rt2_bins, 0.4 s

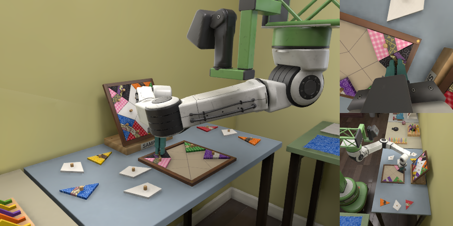R 778 95 870, -7 13 -99, 88 47 -1, 10. Base. Camera 70 769 1290, 67 -69 -26, -72 -70 0

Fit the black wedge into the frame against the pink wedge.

0 128 128 128 128 127 128 188 128 128 128
